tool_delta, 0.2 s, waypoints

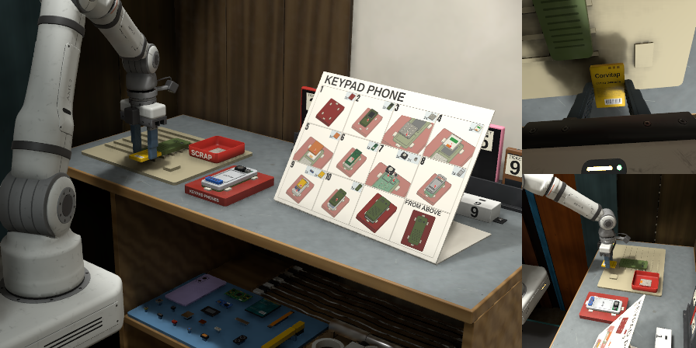R -272 616 1789, 0 100 0, 76 0 -65, 43. Camera 665, 0 35 94, 100 -1 0

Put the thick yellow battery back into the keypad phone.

R508541482500500500492
